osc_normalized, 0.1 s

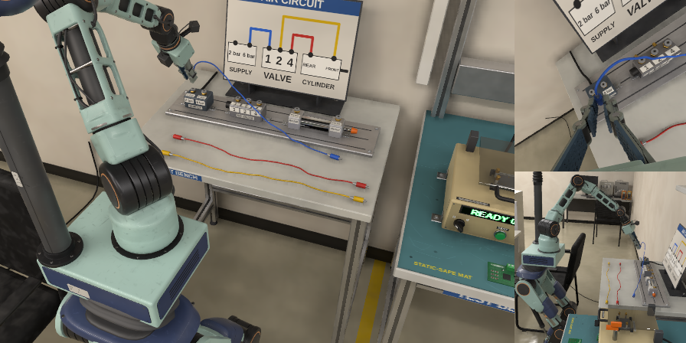R 621 229 160, 52 5 -85, -21 -96 -19, 13. Camera -519 -489 911, 70 30 -65, 39 -92 -1

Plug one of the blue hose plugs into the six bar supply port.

[0.042, -0.014, -0.016, -0.065, -0.073, 0.069, 1.00]
